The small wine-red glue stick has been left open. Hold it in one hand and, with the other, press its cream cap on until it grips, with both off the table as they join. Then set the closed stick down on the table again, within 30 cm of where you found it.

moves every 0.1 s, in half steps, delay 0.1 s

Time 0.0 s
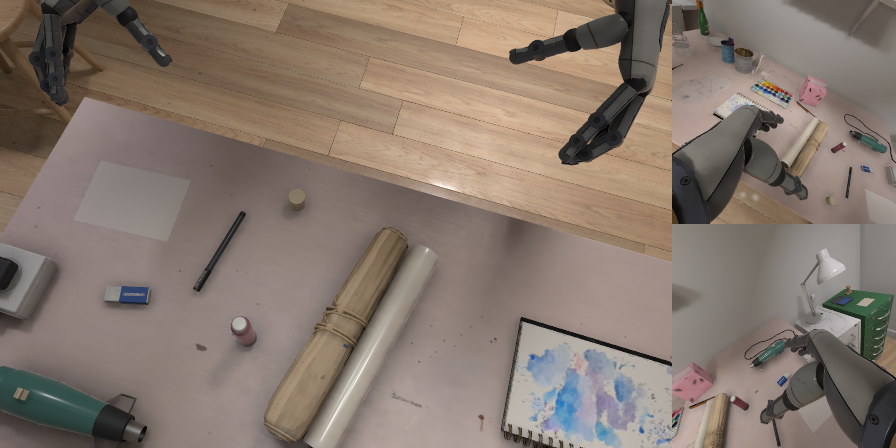C567 R440624349535552422409498458096t515488623i521606624m504606625r487607622l472604602e422642445 L555617335423561481465485593096t515512623i521394624m504394625r487393622l472396602e603638405

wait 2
Ri501500500r500489501l500498501
Ri502500500m501500500r500458494l502476507
Ri502500500m502500500r502437467l506446496
Rm502500500r503450448l507440468
Rl505463455
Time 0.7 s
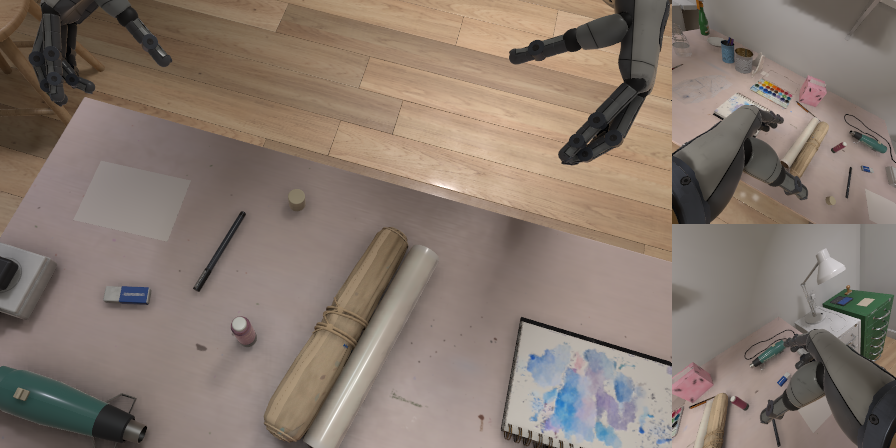C567 R440624349535552422409498458096t515488623i523605624m505606625r489549602l476561605e422642445 L555617335423561481465485593096t515512623i521394624m504394625r487393622l472396602e603638405

Rl501489465
Rl500500486
Rr500501495l500501494
hold
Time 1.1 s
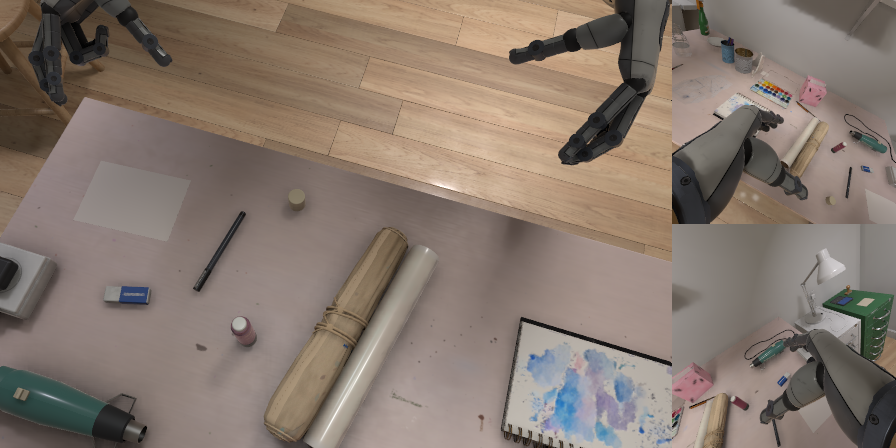C567 R440624349535552422409498458096t515488623i523606624m506606625r490539570l478538562e422642445 L555617335423561481465485593096t515512623i521394624m504394625r487393622l472396602e603638405

Rr500500498 Li501500500r500511501l500502501
Rr500500499 Li502500500m501500500r500542494l502524507
Li502500500m502500500r502563467l506554496
Lr503550448l507560468
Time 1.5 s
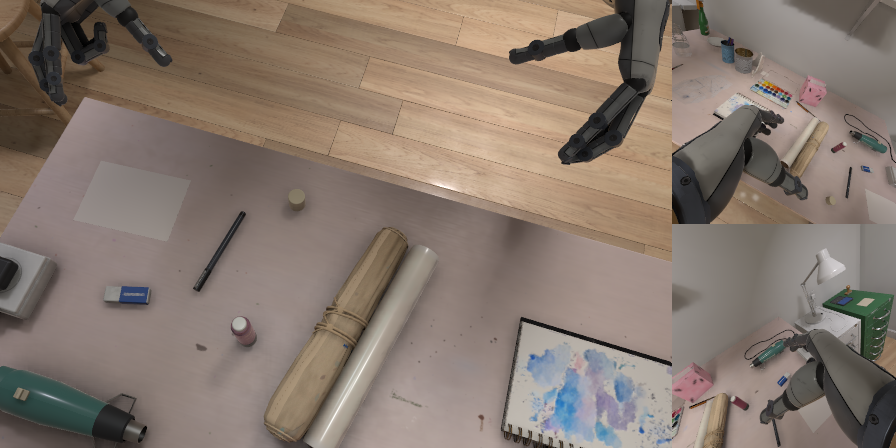C567 R440624349535552422409498458096t515488623i523606624m506606625r490540567l479539560e422642445 L555617335423561481465485593096t515512623i523395624m505394625r487424620l473412608e603638405

Ll505537455
Ll501511465
Ll500500486
Rt500501500i500499500m500499500 Lt500499500i500501500m500501500r500499495l500499494
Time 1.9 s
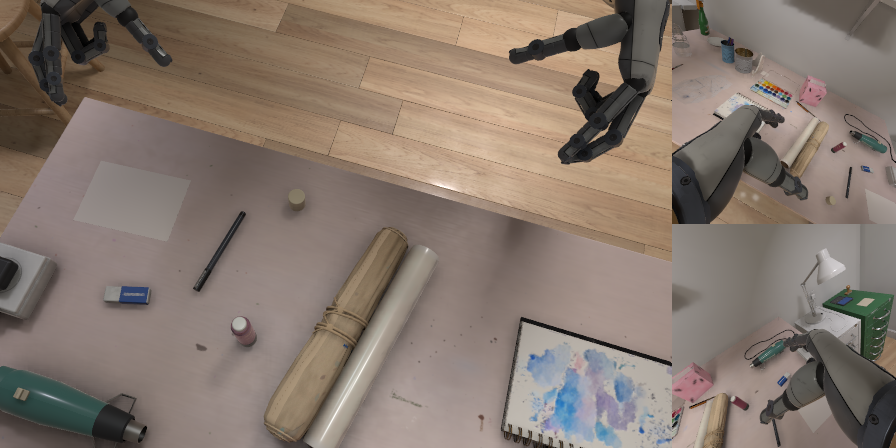C567 R440624349535552422409498458096t515488623i523606624m506606625r490540566l479539560e422642445 L555617335423561481465485593096t515512623i523394624m506394625r490461571l478462564e603638405

R503504493t500512501i500485501m500488500 L493504501t500488501i500515501m500512500
R505510483502498501500 L481512503499502497500
R514520462504494502500t500514501i501487500m500488500 L460526507498504495500t500486501i501513500m500512500
R521532442506490502500t500511500i501489500m500488500 L437542510499504493500t500488500i501511500m500512500
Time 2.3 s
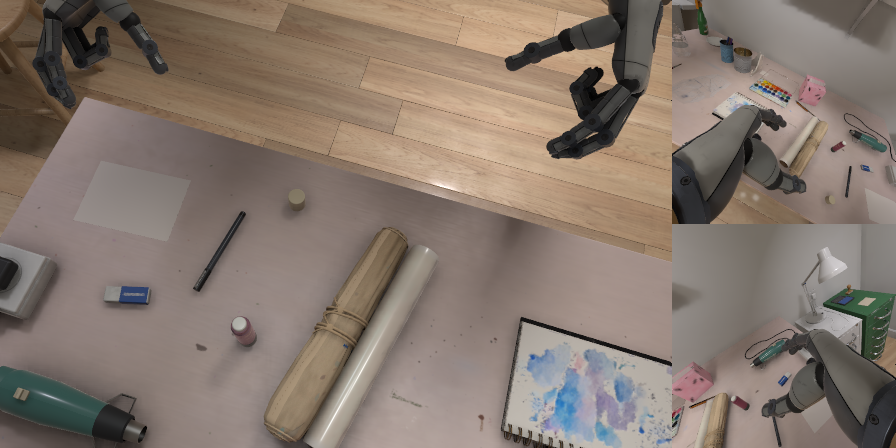C567 R441626346536553423410498457079t515499624i523591625m506595625r490540566l479539560e423643442 L553619335424562481466486593080t515501624i523409625m506405625r490460566l479461560e603639406

R526540429505490504500t500512500i500495500m500488500 L423552512497504492500t500487500i500505500m500512500
R527544427505490504500t500505500i500495500m500490500 L421554512497506492500t500495500i500505500m500506500
R528546429506490502500t500504500i500496500 L423556512497506492500t500496500i500504500m500505500
R528548431506490502500t500503500i500497500m500498500 L424558511497506492500t500496500i500503500m500502500
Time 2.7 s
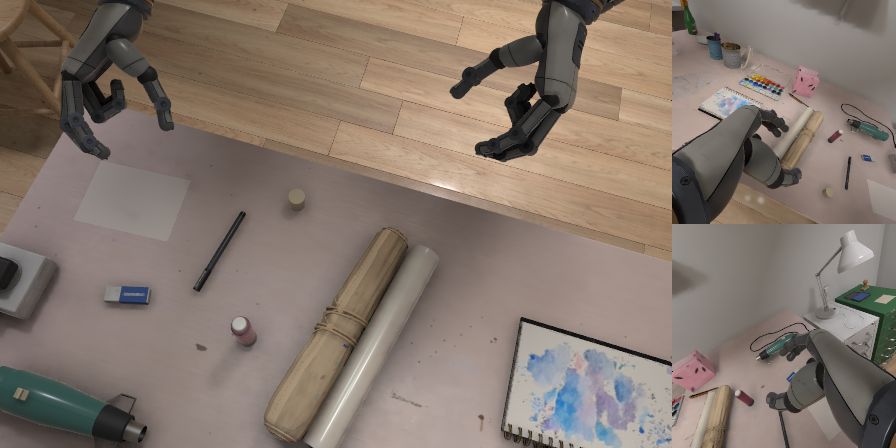C567 R446635331540557429414498450057t515510624i524583625m506582625r490540566l479539560e429644431 L536631338427566483469490595058t515489624i524417625m506416625r490460566l479461560e599643406

R528552431505490504500t501516498i499492499m500493498r500501498l500500498 L424560511497506492500t501483498i499508499m500508498r500500497l500500498
R527554433505490504500t500505500i500497500m500497500r500500499l500500499e523494458 L426564509497506492500t500494500i500504500m500504500r500500499l500500499
R527556438506490502500t500498500i500501500m500501500r500500501l501500500 L431568507496506489500t500503500i500499500m501500500r500500501l501500500
R527560442506490502500r500500501 L434570506496506489500
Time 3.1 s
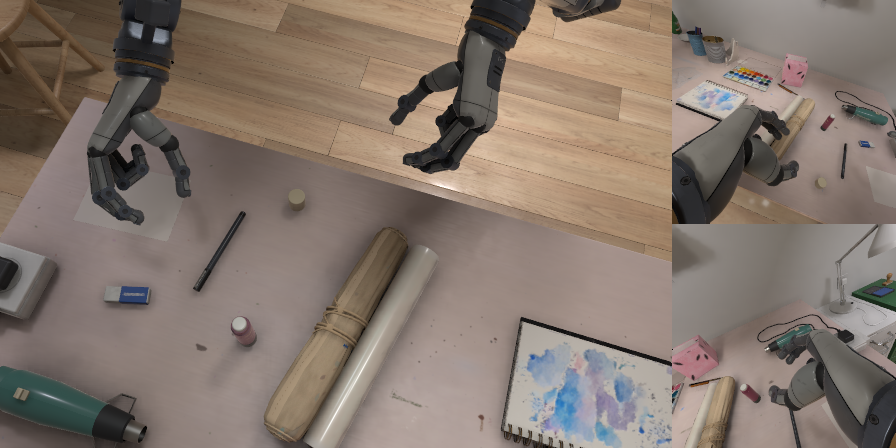C567 R453646316545561435418499443043t515519624i523577625m506577625r490540565l478539559e434644422 L520644340430570485473494596042t516479624i523423625m506422625r490460565l478461559e590649406

R526564444505490504500l500500501 L437574505497506492500t500506500m500498500r500500501l500500501
R527568448505490504500 L442576503497506492500
R524568456506492502500 L449574502497506492500
R521562466506492502500 L459570500499506493500
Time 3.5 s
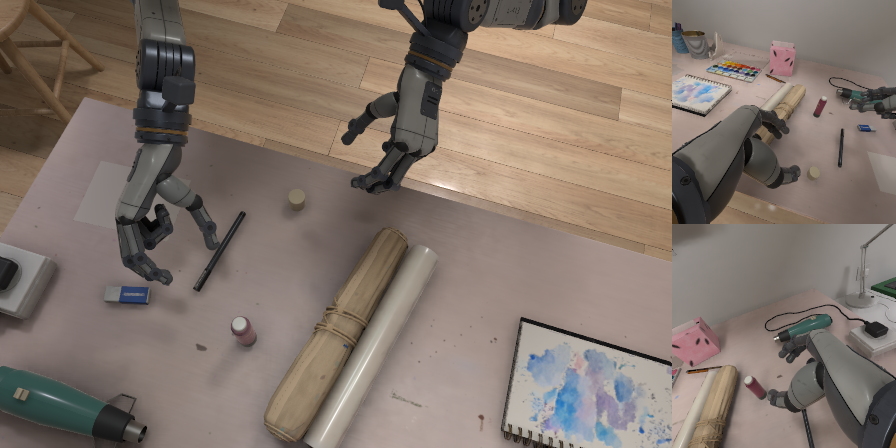C567 R459661304548565441423500436052t515514624i524580625m506580625r490540566l479539560e441642413 L506661341435574486477498597052t515487624i524420625m506420625r490460566l478461560e581654409

R514548478503494503500 L472554499498504495500
R510532487501496503500 L486536498499502497500
R505516493 L494518499
hold
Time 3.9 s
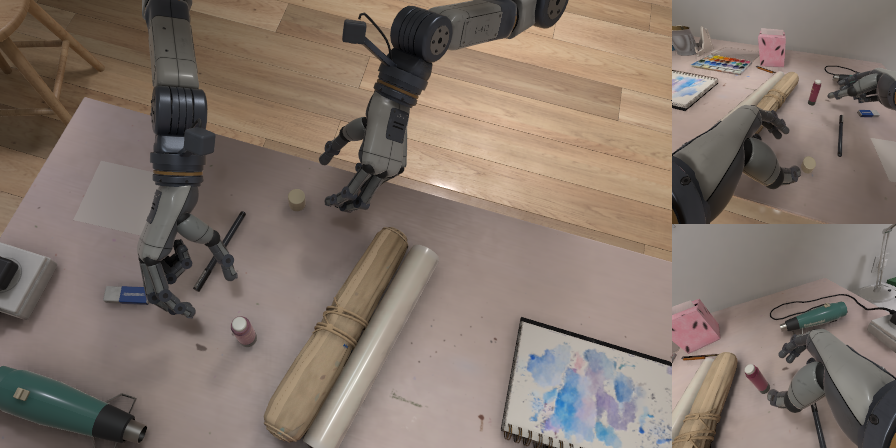C567 R462670300550567445426500433052t515514624i524580625m506580625r490540566l478539560e445641410 L501671341437576487480500598052t515487624i524420625m506420625r490460566l478461560e578656411

R500502500
hold
hold
R504504495 L496508500
R513510486 L486518503
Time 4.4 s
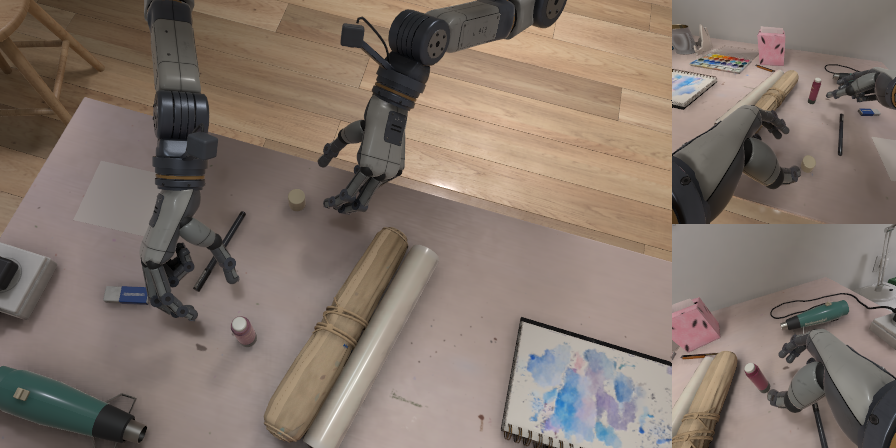C567 R462670300549567445426500433052t515514624i524580625m506580625r490540566l478539560e446641410 L501672341437576487480500598052t515487624i524420625m506420625r490460566l478461560e578656411

R525518474 L472534505501500498500
R532528466501500498500 L461546505
R532532466 L460548502
R525528472 L468540499
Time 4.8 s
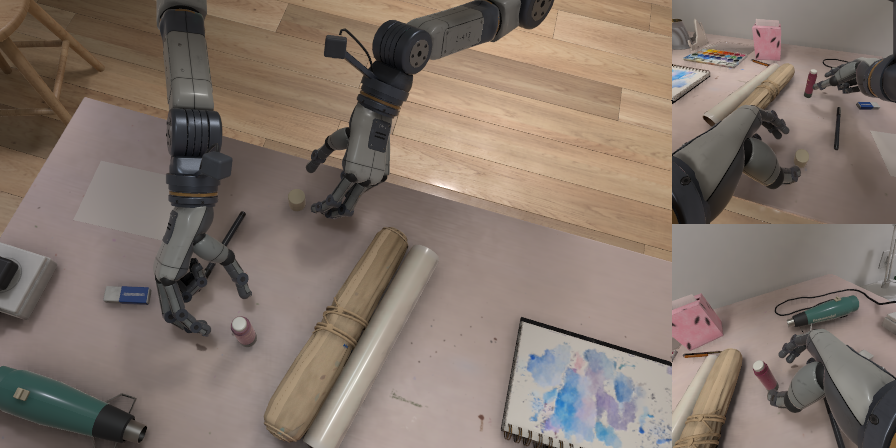C567 R468675293550567445426501433052t515514624i524580625m506580625r490540566l478539560e454638403 L494680342437577487480499598052t515487624i524420625m506420625r490460566l478461560e571658413

R519520482 L477528499498500499500
R511514490e514482482 L484518497
R504508495e502488490 L492508499
hold
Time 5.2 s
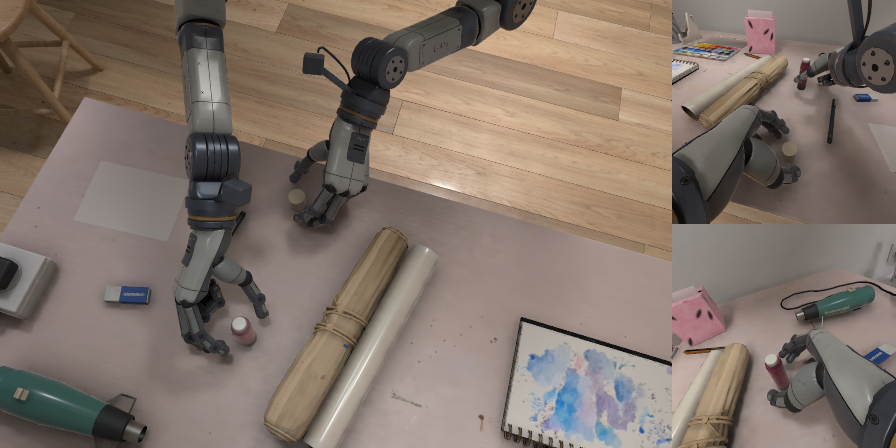C567 R471679290550567445426501433052t515514624i524580625m506580625r490540566l478539560e458634399 L490685341438577487480500598052t515487624i524420625m506420625r490460566l478461560e568659414

L500500500
hold
R500500500
hold
Rt500506500i500495500m500495500 Lt500494500i500505500m500505500
hold
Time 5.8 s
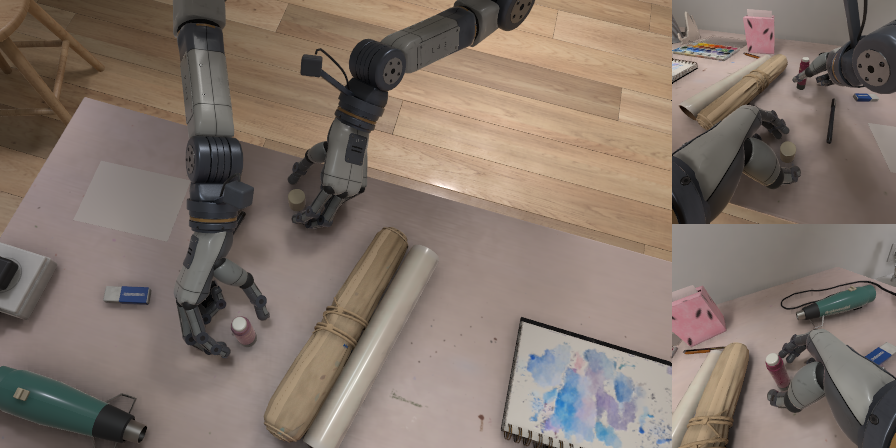C567 R471679290550567445426501433050t515515624i524579625m506579625r490540566l478539560e458634399 L489685341437577487479500598050t515486624i524421625m506421625r490460566l478461560e568659414

Ri500495500 Li500505500
Rt500504500i500495500m500496500 Lt500496500i500505500m500504500
Rt500504500m500496500 Lt500496500m500504500
Ri500496500m500496500 Li500504500m500504500
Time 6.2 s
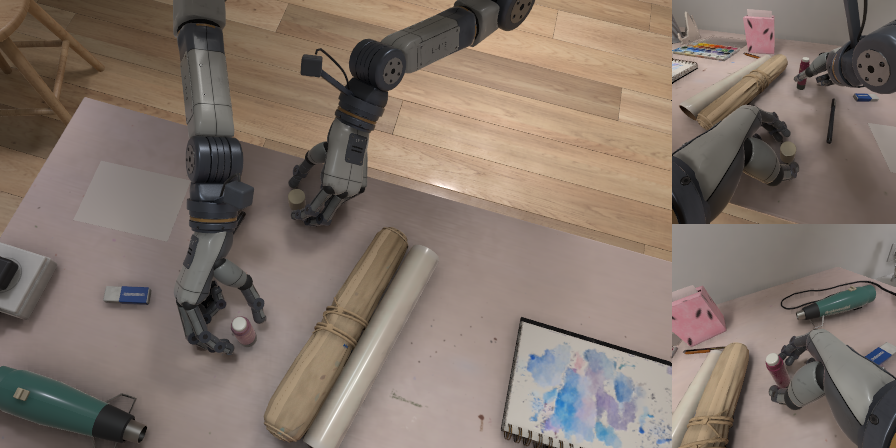C567 R471679290550567445426501433037t515521624i524572625m506573625r490540566l478539560e458634399 L490685341437577487479500598037t515479624i524428625m506427625r490460566l478461560e568659414

Rt500504500i500496500m500496500 Lt500496500i500504500m500504500
Rt500504500i500496500m500496500 Li500504500m500504500
Rt500504500i500496500m500496500 Lt500496500i500504500m500504500
Rt500504500i500496500m500496500 Lt500496500i500504500m500504500
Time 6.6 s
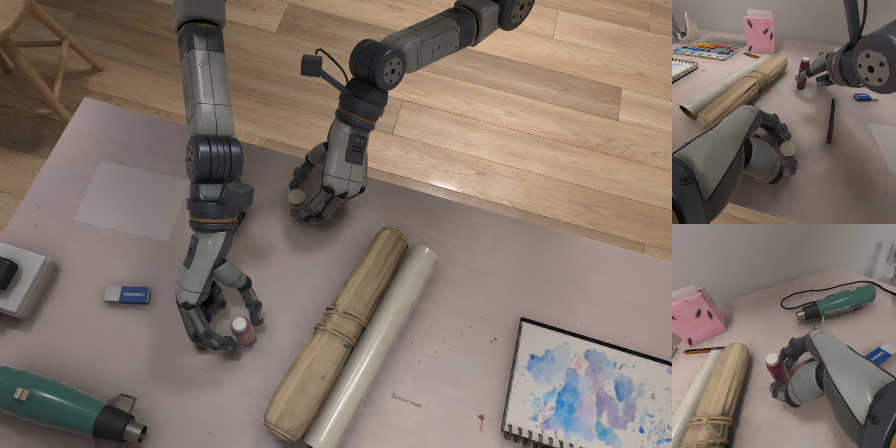C567 R471679290550567445426501433027t515525624i524567625m506568625r490540566l478539560e458634399 L490685341438577487479500598028t515476624i524433625m506432625r490460566l478461560e568659414

Rt500504500i500496500m500496500 Lt500496500i500504500m500504500
Rt500504500i500496500m500496500 Lt500496500i500504500m500504500
Rt500504500i500495500m500496500 Lt499499500i500505500m500504500
Rt500502500i500499500m501500500 Li500501500m501500500
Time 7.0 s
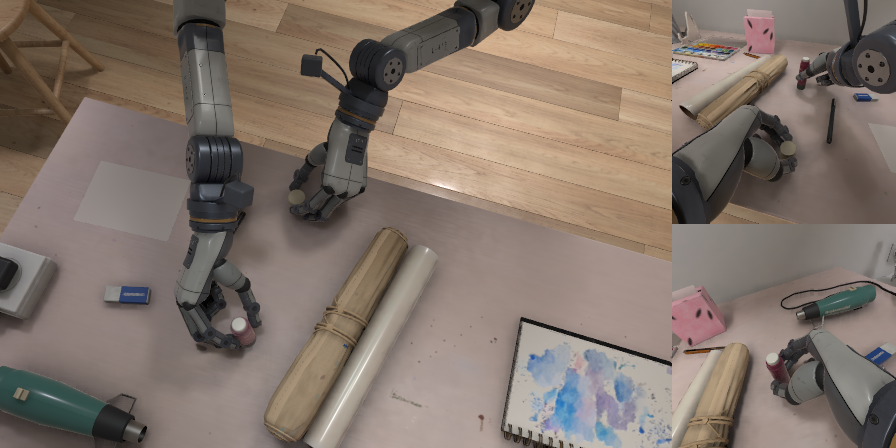C567 R471679290550567445426501433021t515528625i524564626m506564625r490540566l478539560e458634399 L490685341437577487479500598022t515473625i524436626m506436625r490460566l478461560e568659414

Rt500507498i499498499m500498499r500500499l501500499 Lt500493498i499502499m500502499r500500499l501500499
Rt501513496i499496498m500496498r500500497l501500497 Lt501486496i499504498m500504498r500500497l501500497
R500498500t501515496i499493498m499494498 L500498500t502485496i499506498m499506498
R499486502t501514496i499492498m500493497r500500497l501500497 L500484500r500500497l501500497
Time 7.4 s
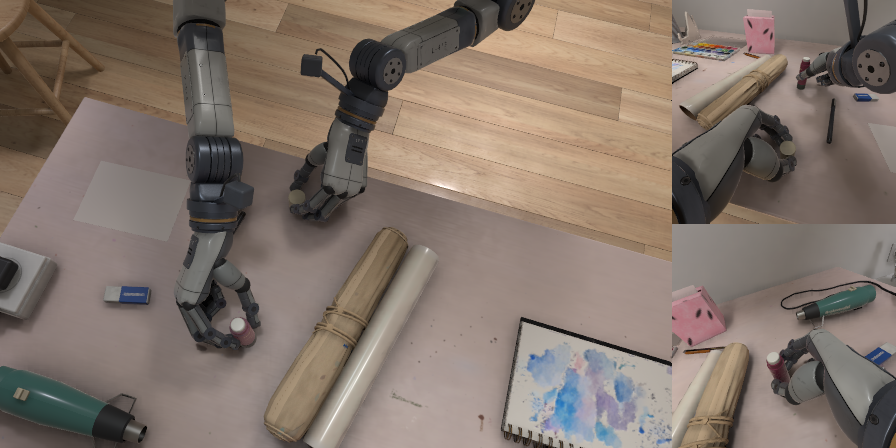C567 R471679290550567445426501433019t516530624i524564625m506564625r490540564l479539557e458634399 L490685341438577487479500598020t515471624i524436625m506436625r490460564l479461557e568659414

R499472508500498500500r500500497l501500497 L501464498502502501500t501487497i499507498m500507498r500500497l501500497e508494477
R499458528502488501500r500500497 L502436490507512499500r500500497
R501452548501478503500r500500497l500500498 L503414484510522498500r500500497l500500498
R504454567501470503500r500500497l500500498 L501402477512528497500m500506497r500500497l500500498
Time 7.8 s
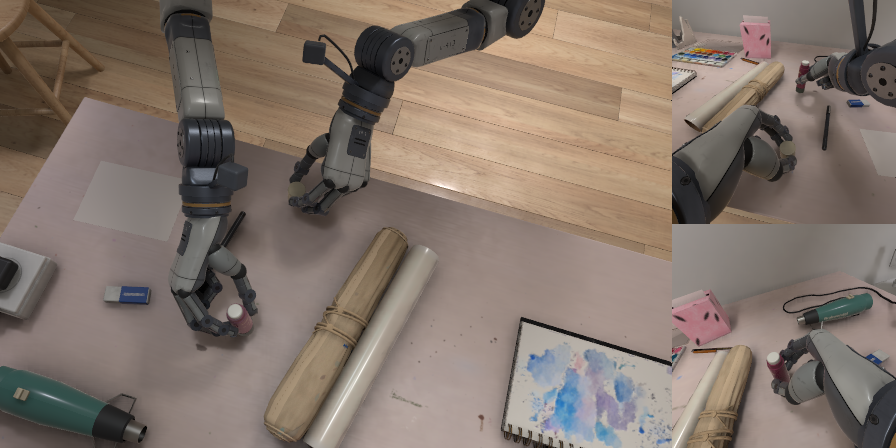C567 R471671296553568449431500427019t516530624i524564625m507564625r491540560l479539554e448638405 L490673340437578495488496599020t516471624i524436625m506437625r491460560l479461554e570656404

R507464579502466501500 L503398468514532497500
R507474586502466501500 L505400454514534497500
R508480588501466503500r499501498l500501499 L507406444514532497500r499499498l500499499
R509484580502468501500 L500422439514528497500
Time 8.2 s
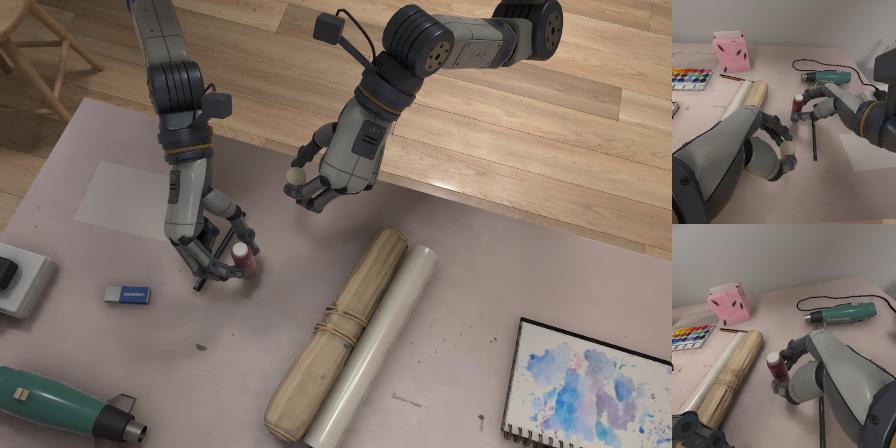C567 R473665314563569464451499413019t516530624i524564625m507564625r490540558l479539552e432639417 L491651331441579518511486598020t516471624i524437625m506437625r490460558l479461553e569645383

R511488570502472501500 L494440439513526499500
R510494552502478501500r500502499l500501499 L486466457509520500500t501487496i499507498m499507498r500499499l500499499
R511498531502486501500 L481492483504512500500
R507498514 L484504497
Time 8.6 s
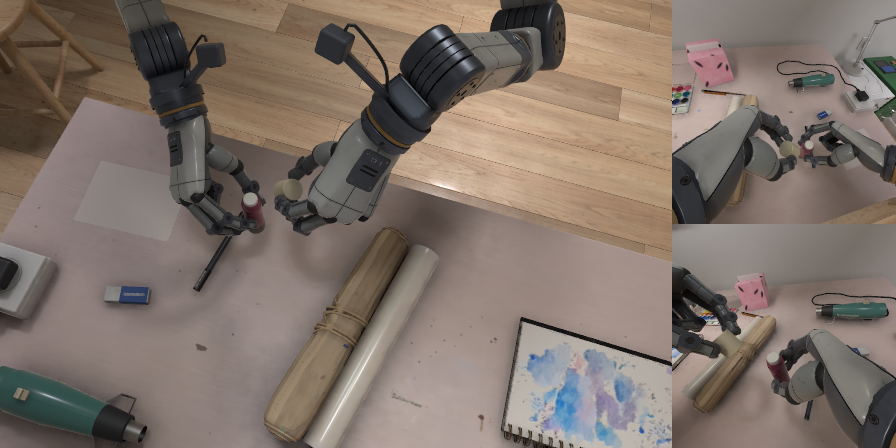C567 R476663326566570475465500406019t516530624i524564625m507564625r490542556l478541551e425637424 L489643323445577532526479594019t516470624i524437625m506437625r490459557l478459551e563636372

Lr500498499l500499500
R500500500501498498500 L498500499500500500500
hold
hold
